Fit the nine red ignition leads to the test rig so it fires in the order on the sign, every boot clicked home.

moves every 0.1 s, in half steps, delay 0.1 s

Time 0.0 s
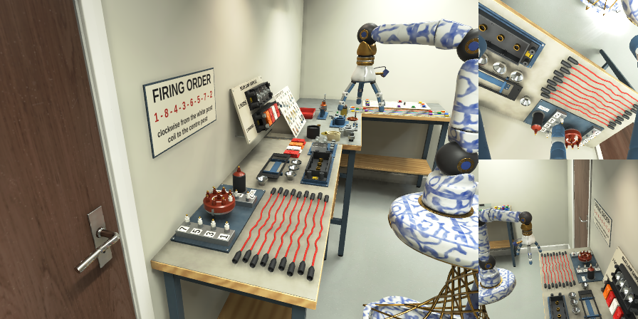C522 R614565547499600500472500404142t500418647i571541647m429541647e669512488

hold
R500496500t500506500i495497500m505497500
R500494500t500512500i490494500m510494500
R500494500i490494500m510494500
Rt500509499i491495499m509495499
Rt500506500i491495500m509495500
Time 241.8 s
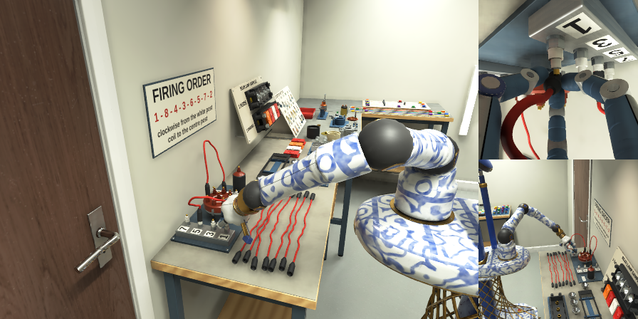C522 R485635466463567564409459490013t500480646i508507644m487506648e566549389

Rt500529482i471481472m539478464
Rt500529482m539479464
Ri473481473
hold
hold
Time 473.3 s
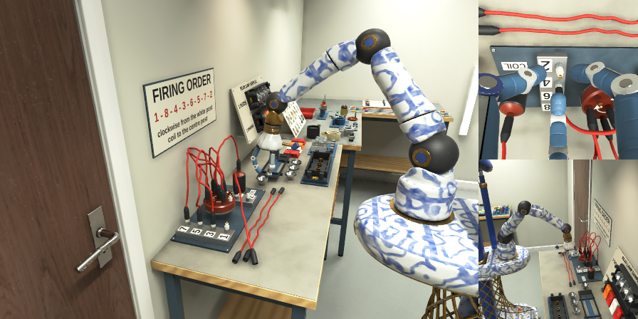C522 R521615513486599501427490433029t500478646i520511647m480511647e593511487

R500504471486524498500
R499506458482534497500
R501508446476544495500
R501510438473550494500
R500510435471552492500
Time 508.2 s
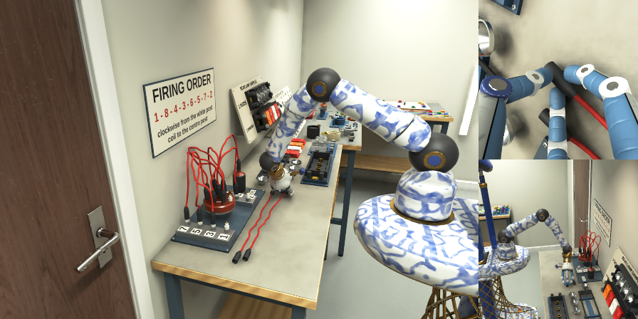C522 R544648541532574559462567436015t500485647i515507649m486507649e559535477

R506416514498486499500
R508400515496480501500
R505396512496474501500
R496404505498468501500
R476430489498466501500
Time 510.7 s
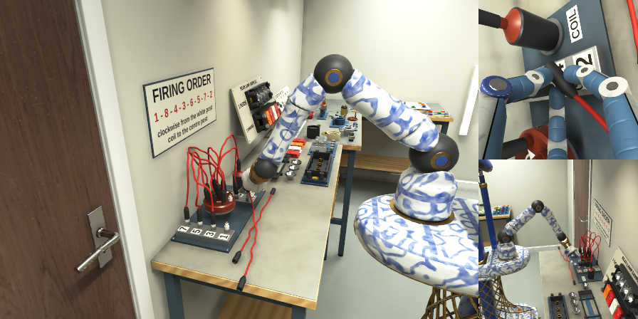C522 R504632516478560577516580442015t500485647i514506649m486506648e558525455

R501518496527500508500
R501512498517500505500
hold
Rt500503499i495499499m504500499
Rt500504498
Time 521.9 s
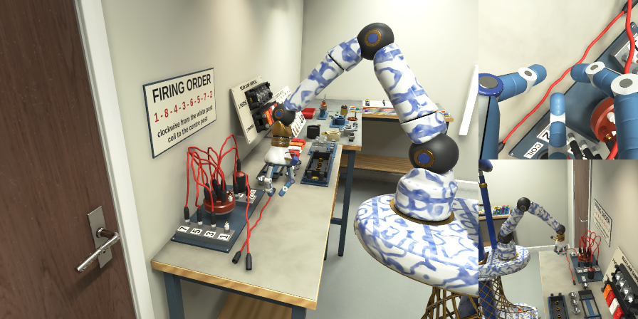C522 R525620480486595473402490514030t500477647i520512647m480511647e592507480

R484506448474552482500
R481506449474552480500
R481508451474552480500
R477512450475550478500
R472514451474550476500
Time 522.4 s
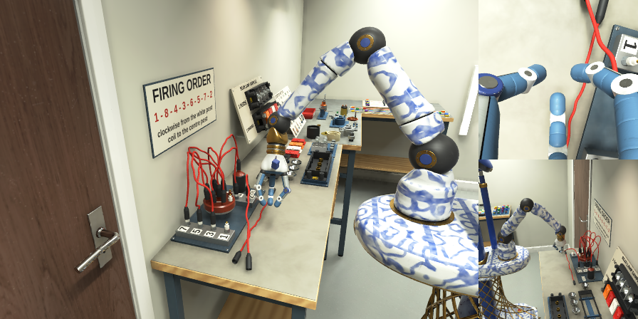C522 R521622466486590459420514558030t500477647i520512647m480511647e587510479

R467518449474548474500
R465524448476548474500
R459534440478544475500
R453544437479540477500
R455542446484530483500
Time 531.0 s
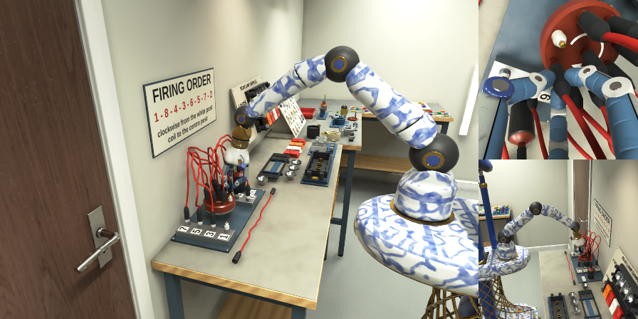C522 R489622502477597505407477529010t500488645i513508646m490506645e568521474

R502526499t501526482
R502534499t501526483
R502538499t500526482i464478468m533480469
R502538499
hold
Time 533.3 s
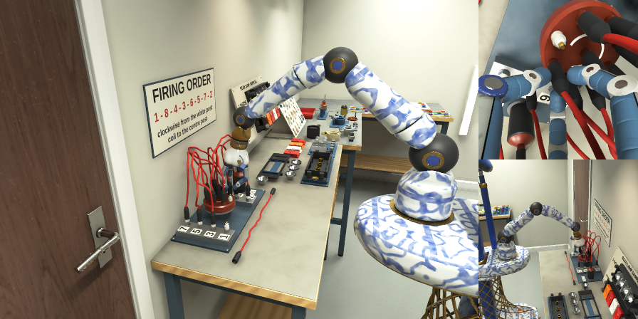C522 R489622502478597505407477529021t500482645i517510646m484508645e568522474

Rm497502501
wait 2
R500498500
R502492499
R509482496
R529474487498502499500
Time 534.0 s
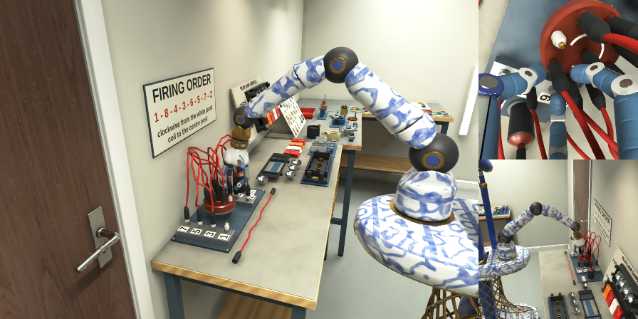C522 R489622502478597505407477529029t500478647i520512646m480511647e568521474

R550470477496506499500
R569476461492516500500
R575486449485528502500
R564498441475538501500
R547506443467546499500
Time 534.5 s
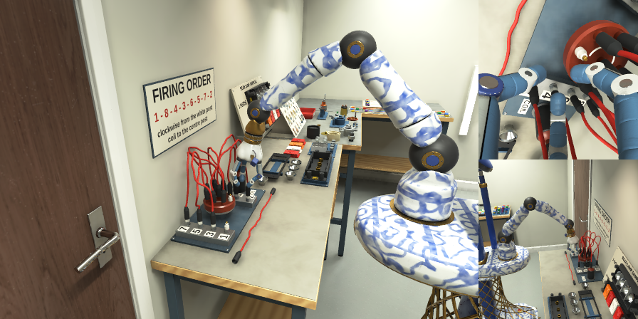C522 R502616494477597502411478541029t500478647i520512646m480511647e578510469

R533512449463548498500
R524512451461548499500
R518512453461548497500
R511514455462548493500
R506516458461546491500
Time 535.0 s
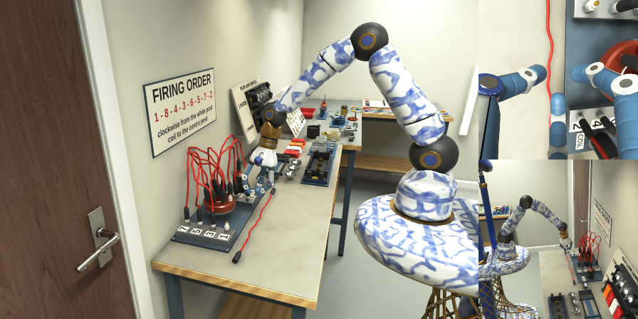C522 R511619480474595482436497577029t500478647i520512646m480511647e584507470

R503514459459546490500
R501514461460546489500e497516532
R496516462460544487500e493520533
R491518464459542484500
R487520465457540482500
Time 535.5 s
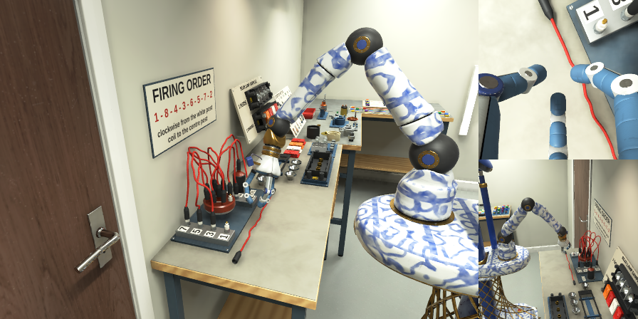C522 R511623469471587461474532591029t500478647i520512646m480511647e583510477

R483524464459540482500
R481530463460540480500
R474542459458538478500
R469550456460534478500
R473546463469526483500
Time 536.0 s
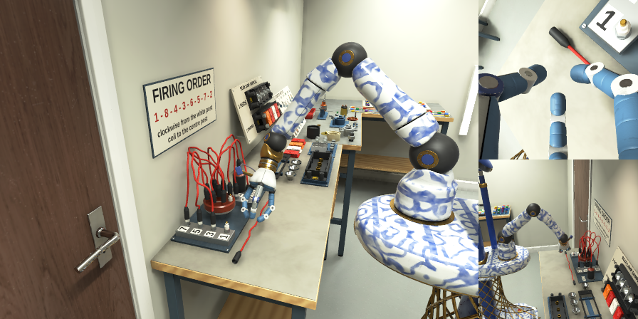C522 R506630458468574442514565575029t500478647i520512646m480511647e576521484

R480534474479518488500
R491518487490510493500
R497506495
hold
hold
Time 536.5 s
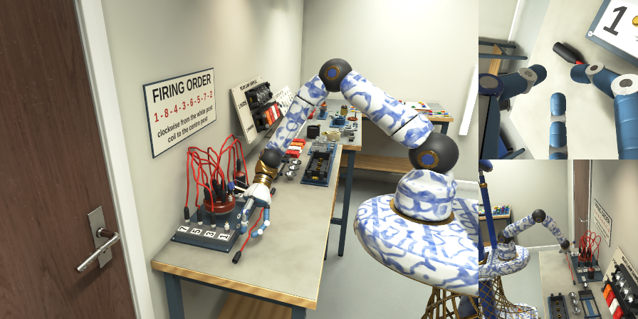C522 R502637452466567434531574560029t500478647i520512646m480511647e570530488

R492510485507500498500
R484520468514500494500
R481528457522498490500
R481528457524498490500
R481528457524500490500
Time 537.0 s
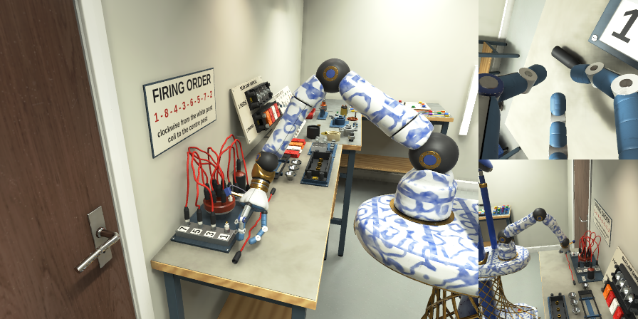C522 R499641447469574440533567566029t500478647i520512646m480511647e566529482

R481526463519500491500
R488522476512500495500
R496516491505500497500
R504510499502498499500
R509504498500494500500
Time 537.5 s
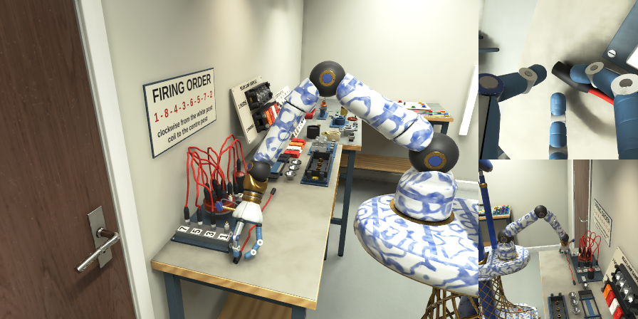C522 R496647440474583450537556574029t500478647i520511646m480511647e559530471

R516502494500488500500
R525500493500480500500i499502501
R527500491500474500500i499503501
R523500494498474499500
R508502500494480500500
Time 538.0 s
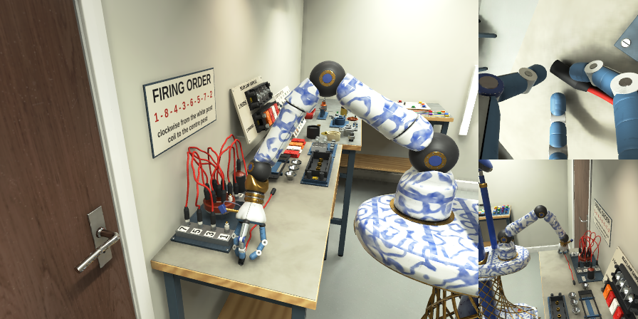C522 R500648439481583448527555579029t500478647i521510647m480511647e559530470

R496502505489486503500i498504500
R496506507486492504500i498504500
R496508505484498504500
R499510504487500502500i499502500
R499510502489500503500i500499500
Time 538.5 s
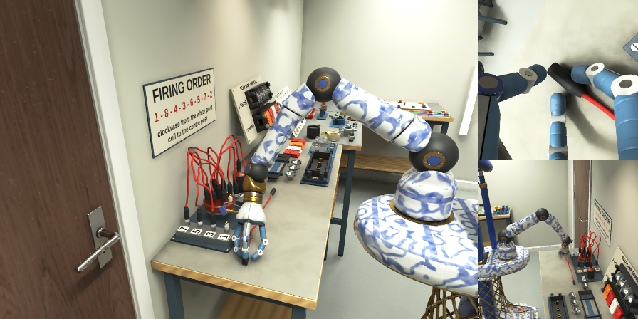C522 R501649439485578439517563576029t500478647i519513647m480511647e558535476

Ri501499500
hold
hold
R500502500t500507500i492495501m510495500
Ri490493501
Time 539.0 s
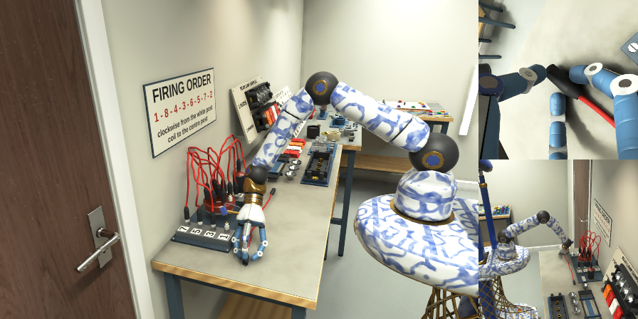C522 R501650439484575435516567573027t500478647i518511646m481510646e558538479

Ri489494501
Ri488494499m506498500
Ri488497497
Ri488500494
Ri494506496
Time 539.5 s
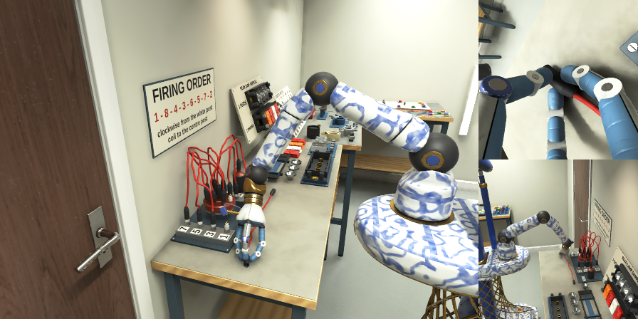C522 R501650440484575435516567573014t500485647i512504649m484506649e558538479

Ri501512498
Ri505515498
R500502500i506513498
Ri499497500
Ri497493502
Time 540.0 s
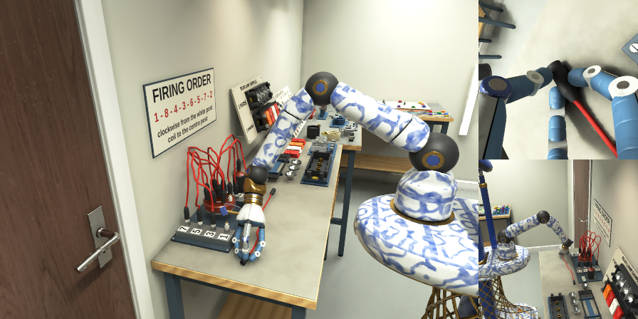C522 R501650439484575435515567573017t500485647i516512645m487507649e558538479

Ri493488501
Ri494493500m503500499
Ri498501498m501501500
Ri502505497m500501500
Rt500498500m499502500
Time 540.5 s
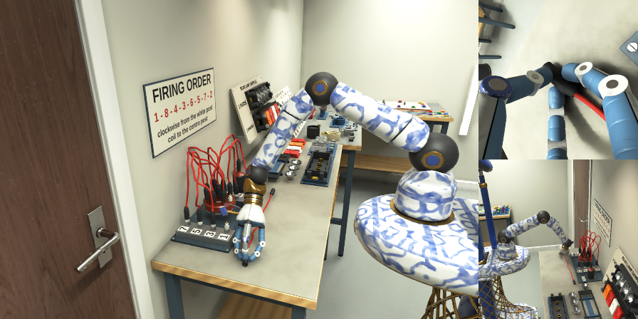C522 R501650440484575435516567573015t500485647i516505648m486505648e558538479

Rt500497500i502505499m498502500
R500494500t500496500i502505500m497503500
R500488500t500494500i505506500m493505500
R501478502m492506499
R505470505i503502501m495504499
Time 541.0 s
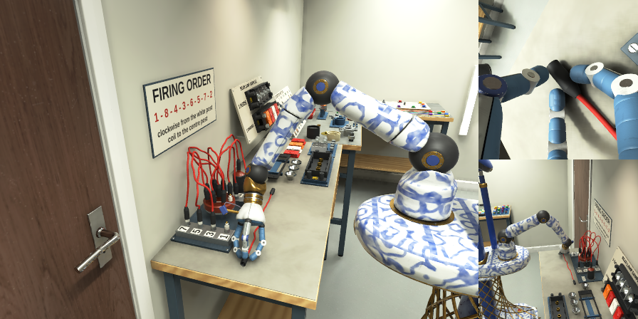C522 R501648440484575435516566573026t500479647i520512646m483509648e558537479

R504470507i500499501m498502499
R503478505i498498501
R501488502i497498500m501500500
Rm501500500
hold
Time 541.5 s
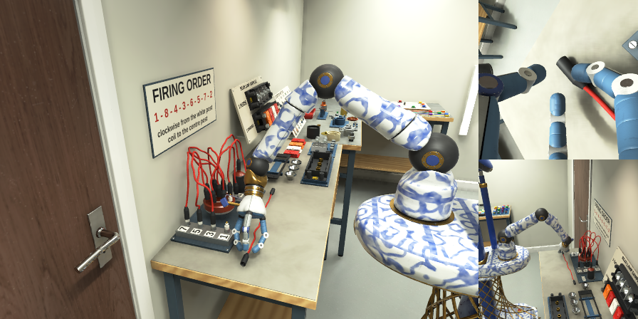C522 R502643441484575436516566573030t500477647i520512647m479511647e561533478

hold
R497504497500502500500
R493510494500506500500
R492516491500508500500
R492518491500508500500
R495520495
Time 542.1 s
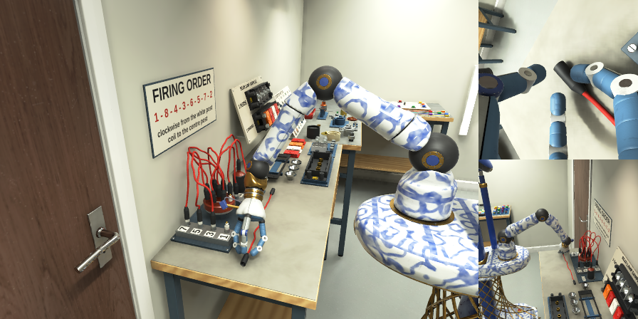C522 R500645440481575436519566572030t500477647i520512647m480511647e560534478

R499520498
R500516500
R500510500
hold
hold
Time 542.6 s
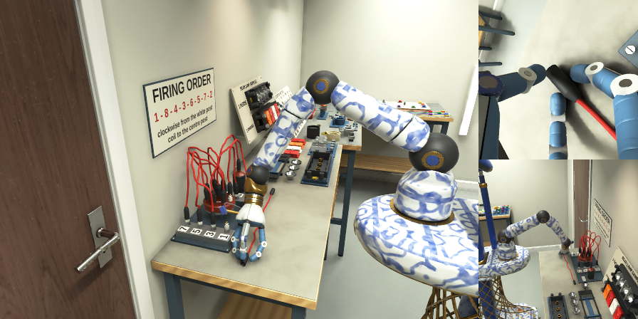C522 R500649439481575436520567572029t500477647i520511647m480511647e559537479

hold
Rt500507500i490494500m510495500
Ri489494500
hold
Rm506498499
Rt500501500i495499499
hold
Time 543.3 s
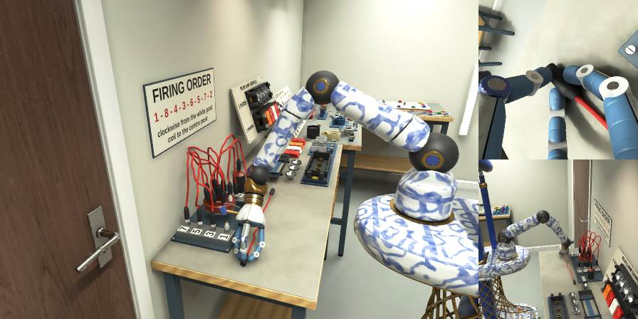C522 R500649439481575436520566572016t500484647i514506648m485507649e559537479

Ri495500498
hold
hold
R498492499
R499482498
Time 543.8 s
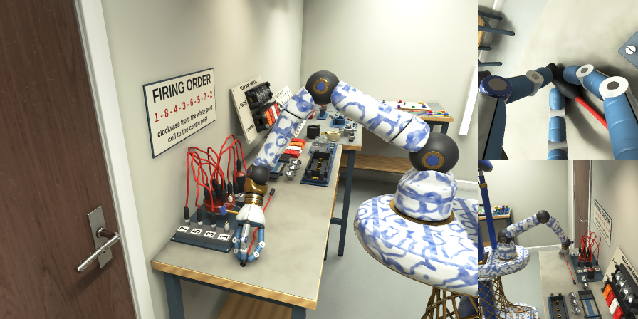C522 R500649439481575436520566572016t500484647i514507648m485507649e559537479

R498462493500504500500
R497442489502506501500
R498418487502512499500
R496404484502520499500
R498398487502528499500
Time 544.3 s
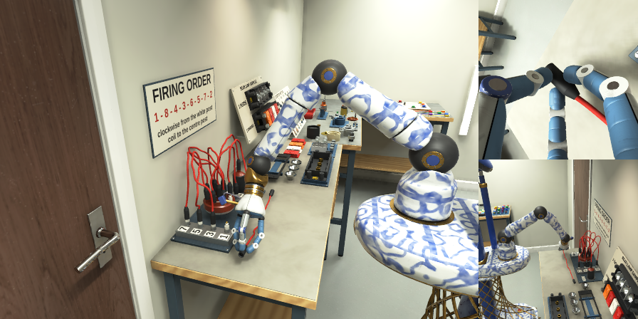C522 R499638437478575438523566572016t500484647i514507648m485507649e563528475

R499406496502532499500
R503432518500534500500
R504464543498534501500
R495494567498534501500
R481514582497534503500
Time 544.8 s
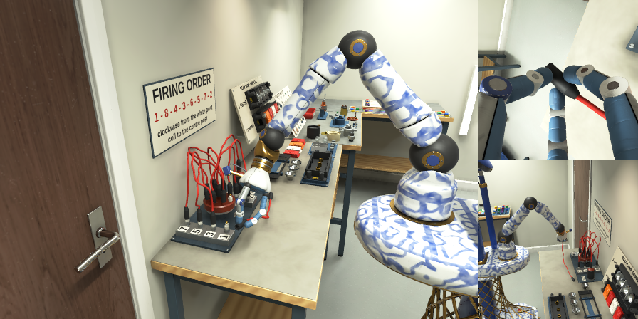C522 R499618440461576448542565563016t500484647i514507648m485507649e577511469

R462526589497534503500
R451528586495534505500
R451532569495528505500
R460538553497522503500
R474536532499514502500
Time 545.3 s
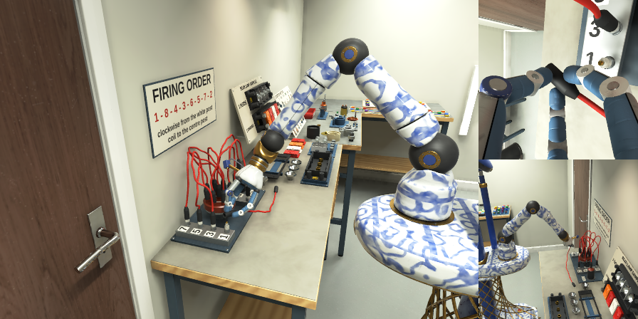C522 R489624461445572458556569545016t500484647i514507648m485507649e575517479

R487528515499508502500
R496514505
hold
hold
hold
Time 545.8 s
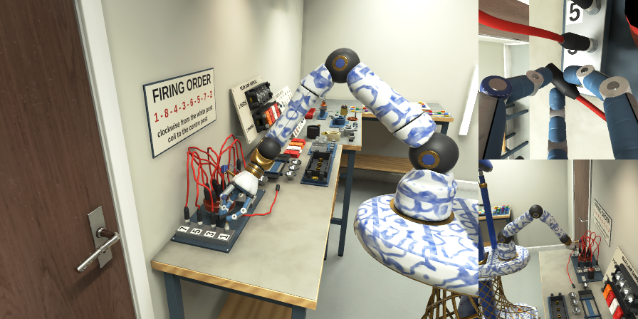C522 R486630465442571461558570541016t500484647i514507648m485507649e573523483

hold
R500502500499500502500
R500508500496500507500
R502516501492500514500
R505520504486500521500
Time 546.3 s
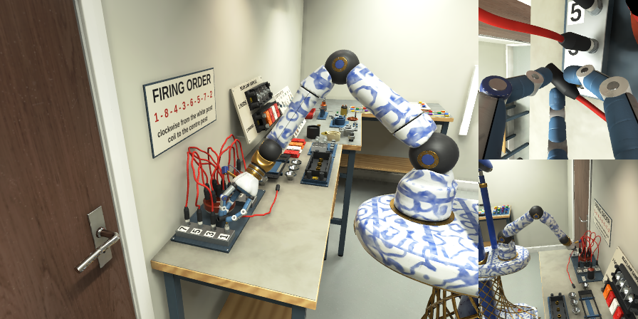C522 R485631465439569460556573540016t500484647i514507648m485507649e573524485

R505520504482500526500
R505518504482502528500
R503518503485502525500
R501512502489500516500
R501506502
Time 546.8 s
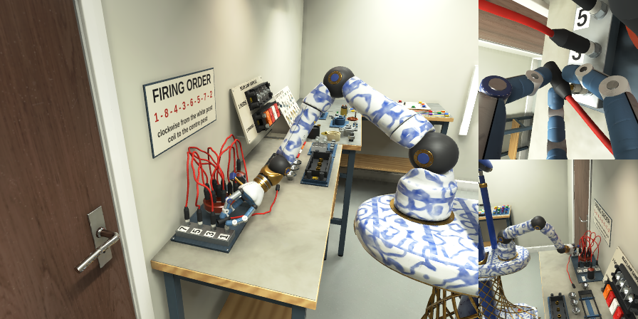C522 R486635465427548452539588529015t500483647i514505648m486506648e577537501

Rt500502499
Rt500504498
Rt500505498
R502504501t500506497
R502506501t500506497
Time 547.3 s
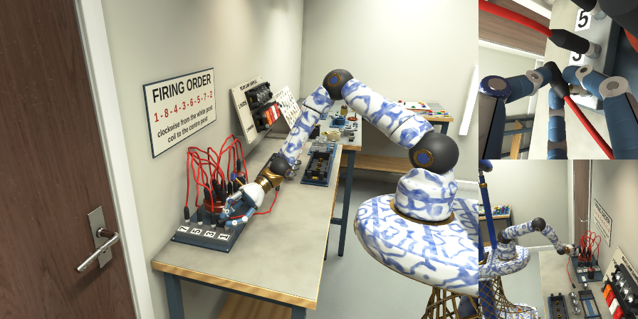C522 R486635465426547451538588528014t500484647i514506648m486506648e577539502

Rt500507497i496500499
R500506500
hold
hold
hold
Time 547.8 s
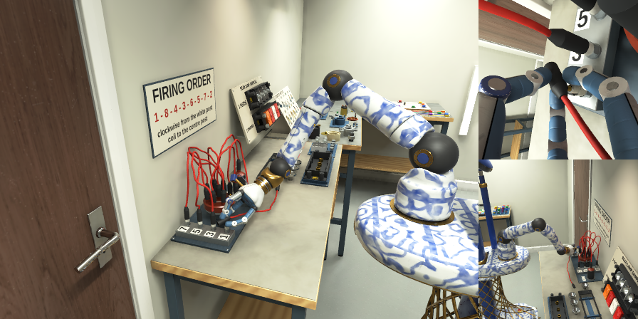C522 R486635465426546451537589527014t500484647i513506648m487507648e577540502

Rt500502499i495499498m505498498
Rt500514493i480490488m520489488
Rt500525486i468483475m532482475
Rt500532479i462480466m538479465
Ri464480467
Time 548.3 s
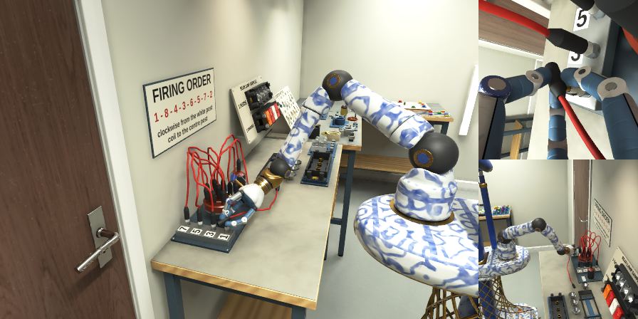C522 R486636465426547451538588527011t500484647i511505647m489505647e577540502

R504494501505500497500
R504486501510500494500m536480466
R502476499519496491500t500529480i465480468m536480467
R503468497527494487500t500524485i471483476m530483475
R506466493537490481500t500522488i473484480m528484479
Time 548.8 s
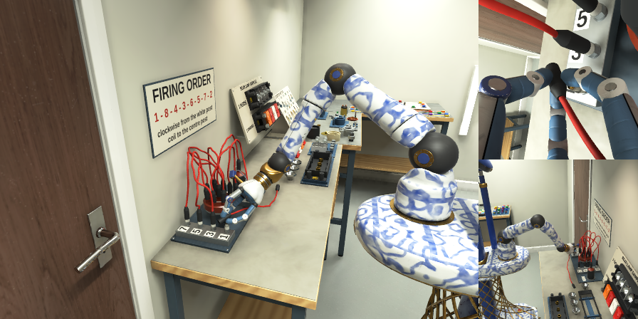C522 R486632466429554455541584536010t500485646i511505647m489506647e577534499

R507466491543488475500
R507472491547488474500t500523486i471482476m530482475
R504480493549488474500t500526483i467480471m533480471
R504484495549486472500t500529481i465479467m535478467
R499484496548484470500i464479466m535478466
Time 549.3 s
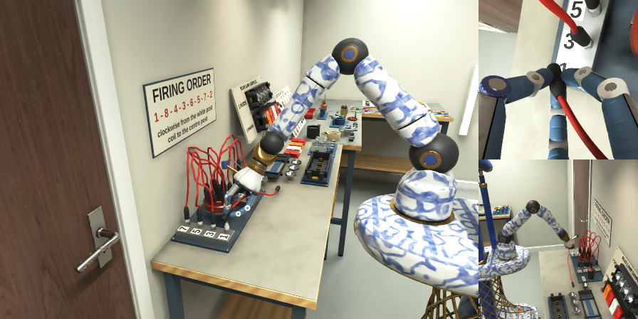C522 R489626465447581475550554568010t500486646i511506647m490507647e575516476

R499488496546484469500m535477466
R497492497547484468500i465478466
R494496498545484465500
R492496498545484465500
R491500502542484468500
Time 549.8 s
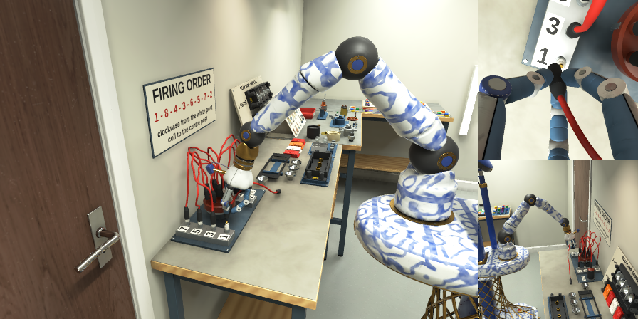C522 R488624464473596504547510588009t500486645i511506647m490507647e566515441

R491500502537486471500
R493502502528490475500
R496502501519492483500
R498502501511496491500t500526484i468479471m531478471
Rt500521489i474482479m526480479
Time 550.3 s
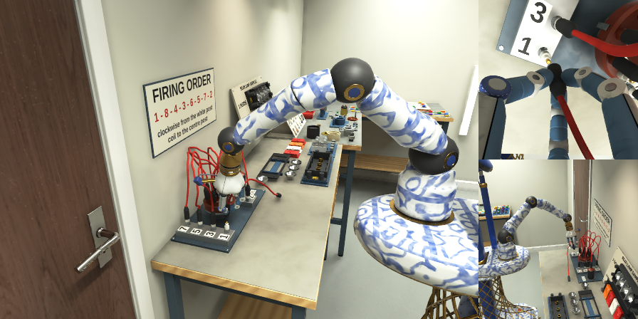C522 R487624465491596526537479590009t500486645i511506647m490507647e560525426

Rt500521488
hold
hold
hold
R500510500497500497500
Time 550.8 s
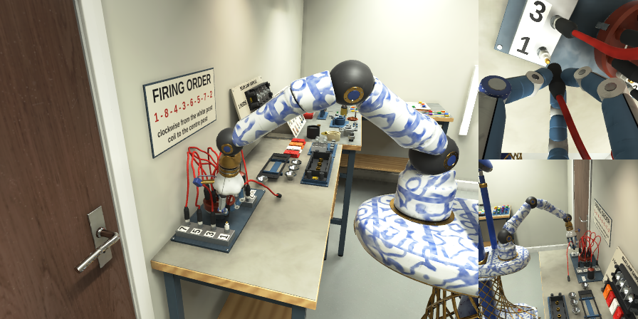C522 R487625465492596527537478590010t500485646i511505647m489506647e559526425

R501522498495502495500
R499528498495502495500
R498526499497502497500
R499522502491500502500m525480479
R499518502486500506500
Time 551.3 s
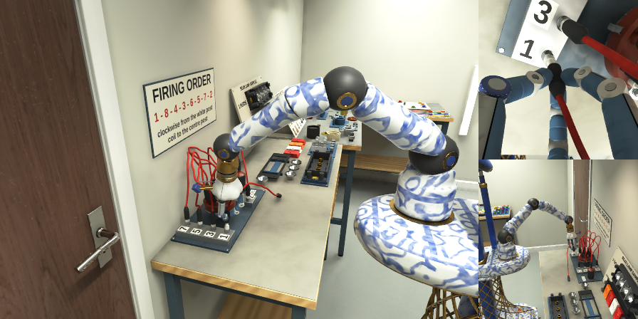C522 R487630465495597524537479590010t500485646i511505647m489506647e556529426

R498512501480500513500t500523486i473481477m527479476
R498512501479500515500
R498510501485498510500t500526484i470480474m530478473
R496508499t500529481i467479470m532477470
Rt500531479i466478467m533476468
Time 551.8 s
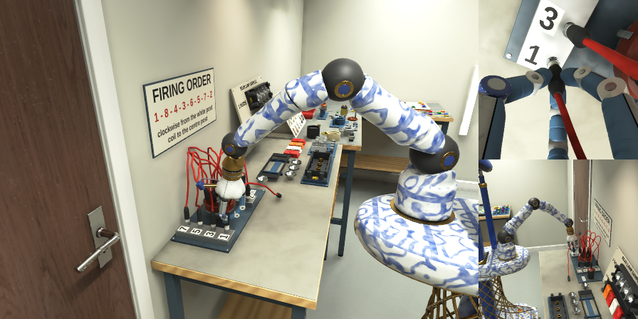C522 R487632466487599510538495593010t500485646i511505647m490506646e557526435

hold
hold
Rt500530480i466479468
hold
hold
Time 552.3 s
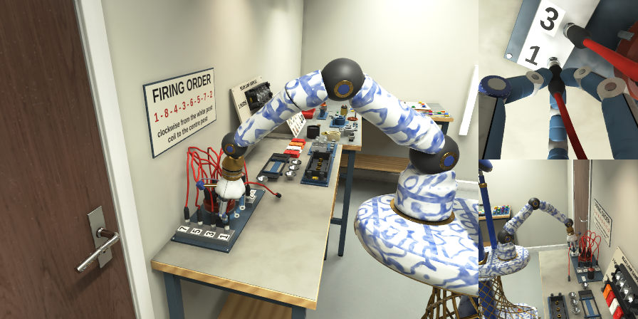C522 R487632466487599510537495593009t500485646i511505646m490506646e557526435

hold
R494514498
R492524498
R494532498m532476469
R494538498i464480467m535480468
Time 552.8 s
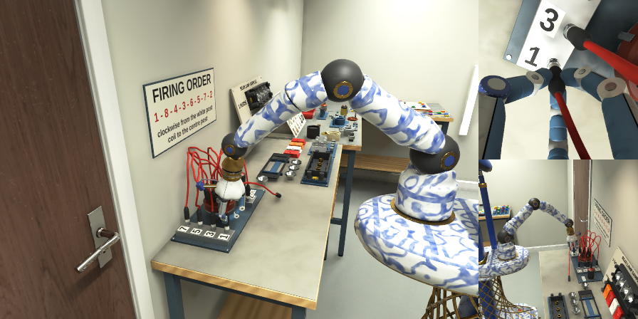C522 R486633466487599510537496593009t500485646i511505646m490506646e557527435

R494532498
hold
hold
hold
R496520499
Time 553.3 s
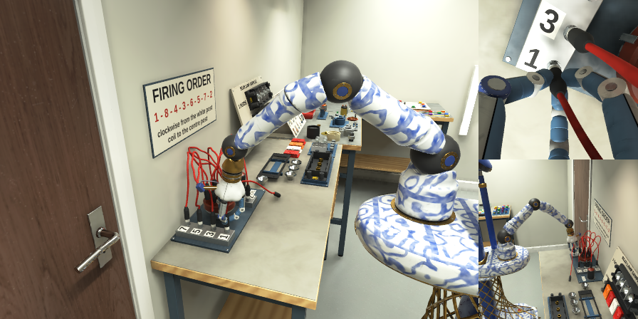C522 R486634466486599510538496593009t500486645i511506646m491507645e556527436

R496510499t500525485i468482473m530481475
R498500499t500522488i471483477m527483480
R498492499500500500500t500520489i473485480m525484482
R498492499t500518490i475486482m524485484
Rt500518491i476487484m523486485
